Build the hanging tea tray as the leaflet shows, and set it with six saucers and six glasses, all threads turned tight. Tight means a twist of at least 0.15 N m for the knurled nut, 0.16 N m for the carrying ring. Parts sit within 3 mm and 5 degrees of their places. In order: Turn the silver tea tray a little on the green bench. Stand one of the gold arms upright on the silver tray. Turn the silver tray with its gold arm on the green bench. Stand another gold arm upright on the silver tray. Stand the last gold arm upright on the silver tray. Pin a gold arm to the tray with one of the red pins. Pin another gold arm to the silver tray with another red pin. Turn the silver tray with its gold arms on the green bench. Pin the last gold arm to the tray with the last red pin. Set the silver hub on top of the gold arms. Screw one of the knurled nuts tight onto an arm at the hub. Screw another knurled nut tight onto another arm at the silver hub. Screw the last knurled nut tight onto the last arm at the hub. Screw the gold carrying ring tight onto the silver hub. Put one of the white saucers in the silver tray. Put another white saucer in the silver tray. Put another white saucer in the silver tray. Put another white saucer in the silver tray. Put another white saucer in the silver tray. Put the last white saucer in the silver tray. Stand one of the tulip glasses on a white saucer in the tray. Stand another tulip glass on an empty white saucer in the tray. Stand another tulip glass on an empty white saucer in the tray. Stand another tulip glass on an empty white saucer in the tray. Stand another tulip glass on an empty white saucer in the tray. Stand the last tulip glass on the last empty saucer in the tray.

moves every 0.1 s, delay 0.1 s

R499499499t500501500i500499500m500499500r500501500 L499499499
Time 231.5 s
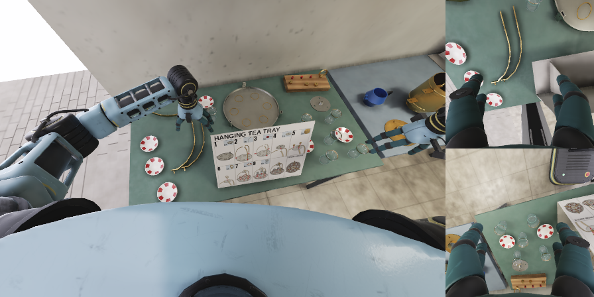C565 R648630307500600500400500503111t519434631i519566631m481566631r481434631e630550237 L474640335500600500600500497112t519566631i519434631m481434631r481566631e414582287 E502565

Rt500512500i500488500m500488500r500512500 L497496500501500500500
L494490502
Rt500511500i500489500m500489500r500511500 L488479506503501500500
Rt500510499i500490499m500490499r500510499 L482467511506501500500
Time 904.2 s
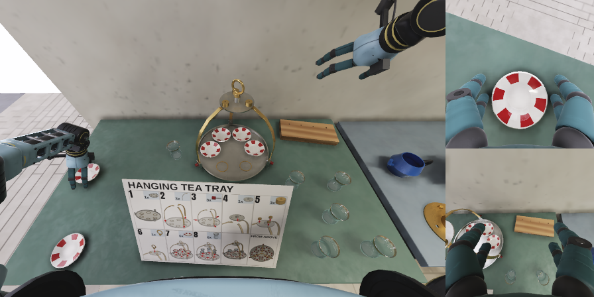C552 R584557359499576565600500501108t519438631i519562631m481558631r481442631e621529257 L354654330460591485465500593108t518562631i519438631m481438631r481562631e393564274 E500552

Lm500504500r500496500
Lm500512502r500488502
Lm500516503r500484503
Lm500516503r500484503
Lm500516502r500484502
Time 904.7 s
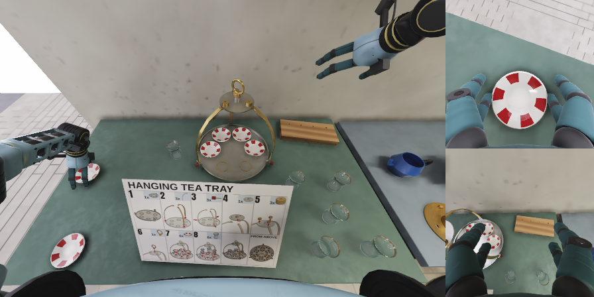C552 R584557359499576565600500501108t519438631i519562631m481558631r481442631e621529257 L354654330460591485465500594108t518562631i519438631m481446632r481554633e393564274 E500552

Lm500516502r500484502
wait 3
L501496499
L501492499
L500485499
L500479498
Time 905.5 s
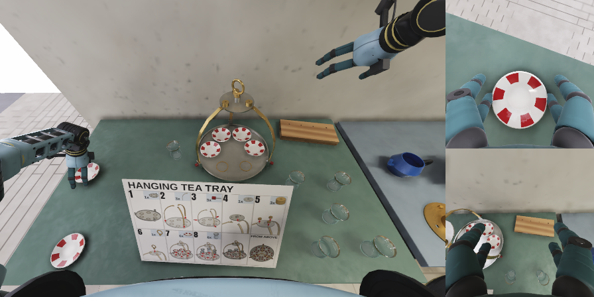C552 R584557359499576565600500501108t519438631i519562631m481558631r481442631e621529257 L355652330460591485465500594108t518562631i519438631m481447633r481553633e392564274 E500552

L500472498
L502468498500501500500
L509466498500504500500
L518468497500508500500
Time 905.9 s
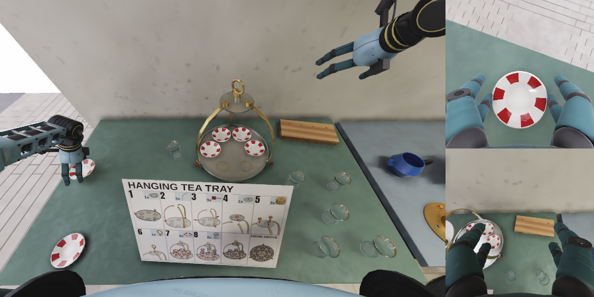C552 R584557359499576565600500501108t519438631i519562631m481558631r481442631e621529257 L355644330460591485465500594108t518562631i519438631m481447633r481553633e389559271 E500552

L533472495500515500500
Re499499501 L547476493500521500500e486482479
L561480492500527499500
L572484491499530499500
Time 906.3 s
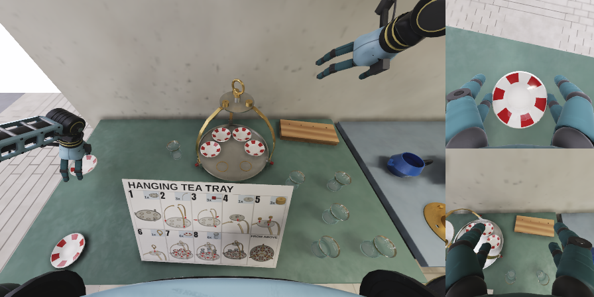C552 R584557359499576565600500501108t519438631i519562631m481558631r481442631e621529257 L365635329458590493482499598108t518562631i519438631m481447633r481553633e384553264 E500552

L578487491499532499500
L581488491499532500500
L581488491500531500500
L581488491500530499500e507493512
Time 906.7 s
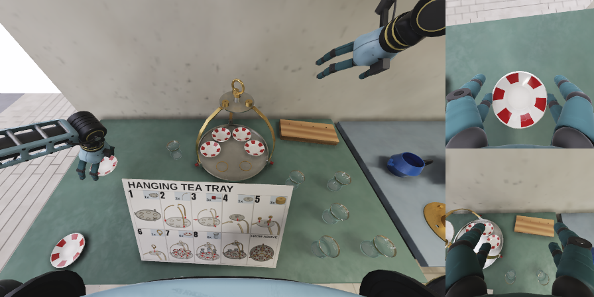C552 R584557359499576565600500501108t519438631i519562631m481558631r481442631e621529257 L390630327458590507517500599108t518562631i519438631m481447633r481553633e382550260 E500552

L582489492499530499500e510492518
L582491492499530499500e516491526
L582491492499530500500
L581492492499530499500
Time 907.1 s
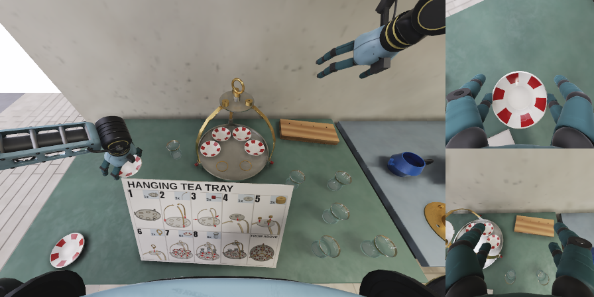C552 R584557359499576565600500501108t519438631i519562631m481558631r481442631e621529257 L416626326462590521548500587108t518562631i519438631m481447633r481553633e384548265 E500552

L581493492499531499500
L581493493499532499500
L582494493500533499500e537493537
L582495494500534499500
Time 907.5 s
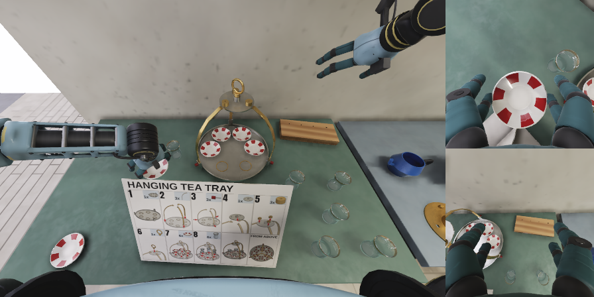C552 R584557359500576565600500501108t519438631i519562631m481558631r481442631e621529257 L442624324471590532575501566108t518562631i519438631m481447633r481553633e392546275 E500552

L582496495500535499500
L582498495499537499500
L581500496499540499500
L580502498500542499500e543499523
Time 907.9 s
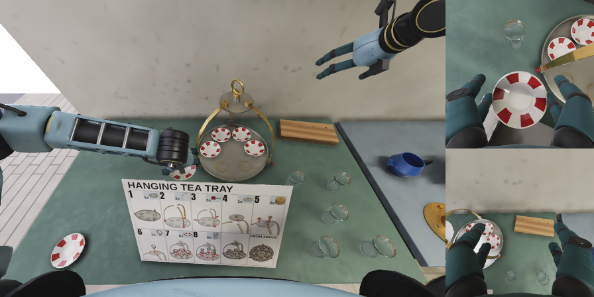C552 R584558359499576565600500501108t519438631i519562631m481558631r481442631e621529257 L469623323485590540595501532108t518562631i519438631m481447633r481553633e405545287 E500552

L576504500500545499500
L569507502500545499500
L557511505500543499500
L544515509500537498500
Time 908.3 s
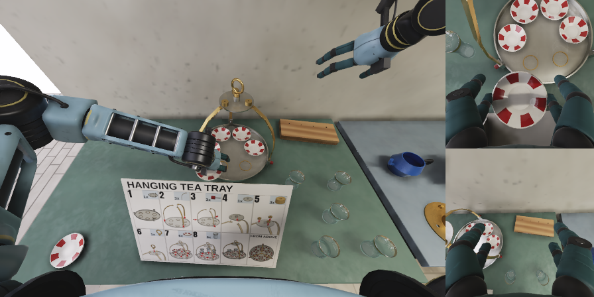C552 R584557359499576565600500501108t519438631i519562631m481558631r481442631e621529257 L493624324505591542599502485108t518562631i519438631m481447633r481553633e419544294 E500552

L529520515500528498500
L516522521500519498500
L507524524500511499500
L502525527
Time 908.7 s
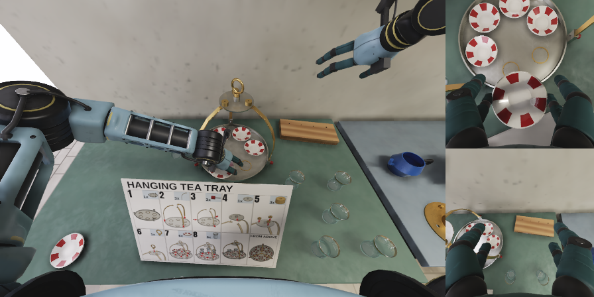C552 R584557359499576565600500501108t519438631i519562631m481558631r481442631e621529257 L503631329518591538590501456108t518562631i519438631m481447633r481553633e424548296 E500552

L500526528
L499526528e513515503
L498524526
L499521523
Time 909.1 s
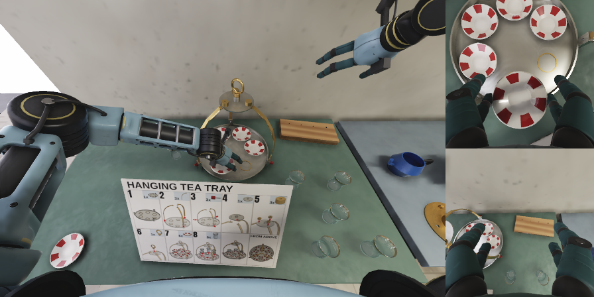C552 R584557359499576565600500501108t519438631i519562631m481558631r481442631e621529257 L503639339519591537588501453108t518562631i519438631m481447633r481553633e427553297 E500552

L499516517
L499512512
hold
L499503503
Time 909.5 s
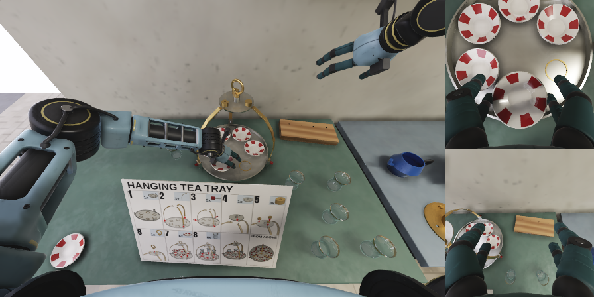C552 R584557359499576565600500501108t519438631i519562631m481558631r481442631e621529257 L503645345519591537588500453108t518562631i519438631m481447633r481553633e431557297 E500552

hold
hold
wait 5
L499502499
L499505499
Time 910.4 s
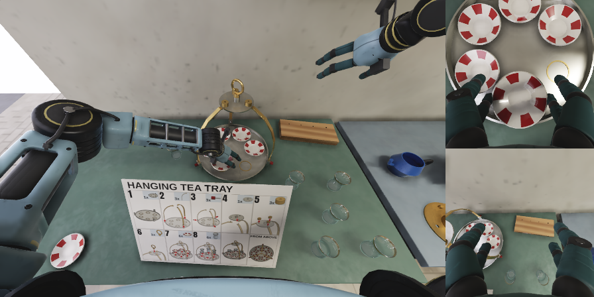C552 R584557359499576565600500501108t519438631i519562631m481558631r481442631e621529257 L503645345519591537588500453108t518562631i519438631m481447633r481553633e431557297 E500552

L498510499
L498513499
L499513499
L499511499
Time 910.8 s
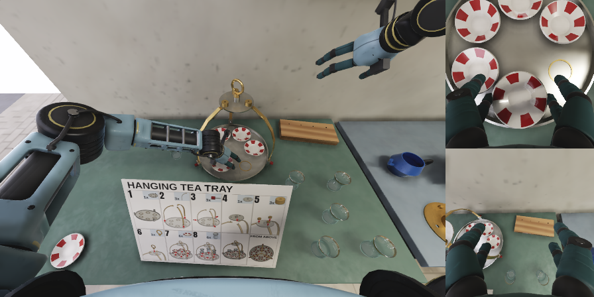C552 R584557359499576565600500501108t519438631i519562631m481558631r481442631e621529257 L503648345519591537588501453108t518562631i519438631m481447633r481553633e432559297 E500552

hold
hold
L499500499501500500500
hold
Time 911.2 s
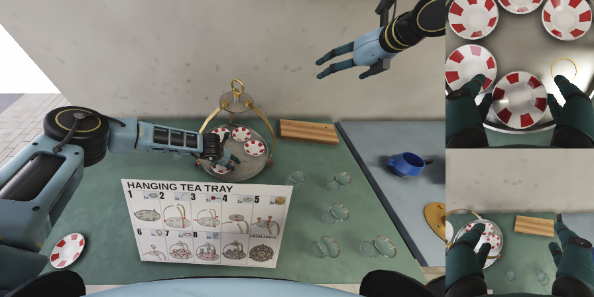C552 R584557359499576565600500501108t519438631i519562631m481558631r481442631e621529257 L503651345519591537588500453108t518562631i519438631m481447633r481553633e432561297 E500552

hold
hold
L499500499
L499502499
L499503499
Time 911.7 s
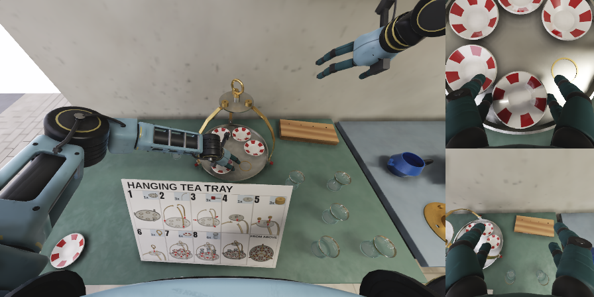C552 R584557359499576565600500501108t519438631i519562631m481558631r481442631e621529257 L503651345519590538588501453108t518562631i519438631m481447633r481553633e432561297 E500552

L500504498
L500503499
L499502499
hold
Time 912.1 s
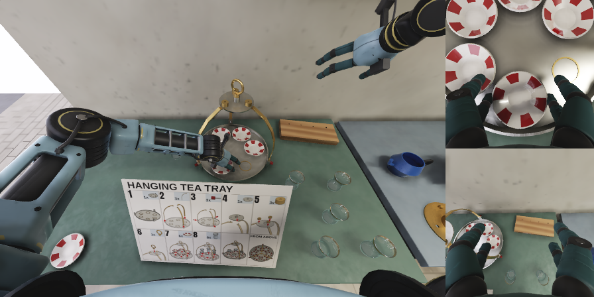C552 R584557359499576565600500501108t519438631i519562631m481558631r481442631e621529257 L503652345519590538588501453108t518562631i519438631m481447633r481553633e433562297 E500552

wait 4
L498500499
hold
hold
hold
Lm500495500r500505500
hold
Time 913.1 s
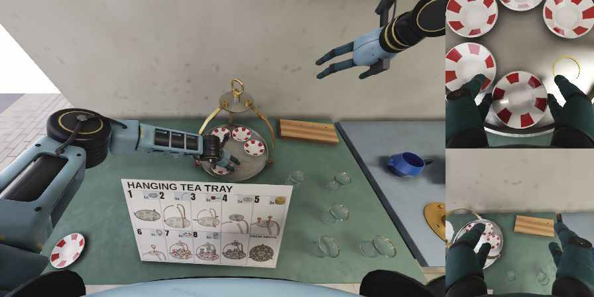C552 R584557359499576565600500501108t519438631i519562631m481558631r481442631e621529257 L502653345519590538588501453108t518562631i519438631m481447633r481553633e433562297 E500552

hold
Lm500496500r500504500
Lm500498499r500502499
Lr500501499
hold
Lm500500499r500500499
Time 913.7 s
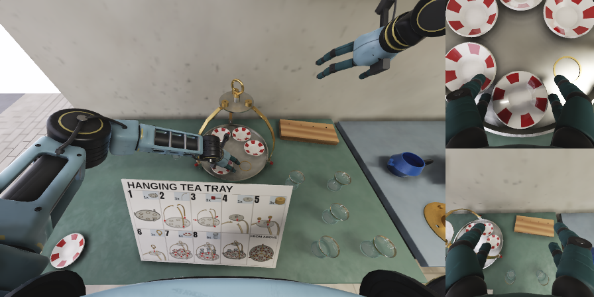C552 R584557359499576565600500501108t519438631i519562631m481558631r481442631e621529257 L502653345519590538588501453108t518562631i519438631m481441632r481559632e433562297 E500552

hold
Lr500500499
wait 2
Rm500504500r500496500 L499496499
L499492499
Rm500503500r500497500 L500486498
L500481497
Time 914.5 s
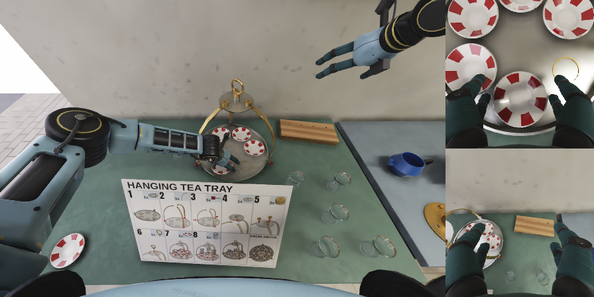C552 R584557359499576565600500501108t519438631i519562631m481562631r481438631e621529257 L502651345519590538588501453108t518562631i519438631m481441631r481559631e432562297 E500552

R498499498 L500476493
L500472490
L500472484
L500473480
